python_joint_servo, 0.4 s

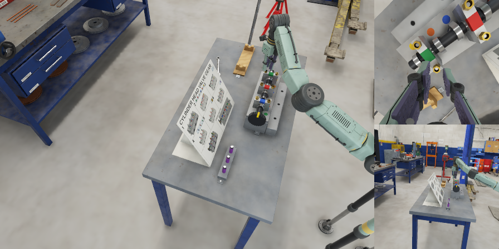R joints -9 108 80 49 -97 -109 155, 842 -179 196, 0 0 -100, 30 96 0, 22. Torso joints 602. Base. Camera 430 861 1107, 42 -44 -80, -75 -66 -3
arm.servo_j([-0.165, 1.885, 1.388, 0.848, -1.697, -1.910, 2.708])
arm.gripper.move(0.022)
torso.move(0.602)
base.move(0.000, 0.000, 0.000)

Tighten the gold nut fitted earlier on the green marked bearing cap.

arm.servo_j([-0.242, 1.895, 1.334, 1.071, -1.755, -1.925, 2.246])
arm.gripper.move(0.025)
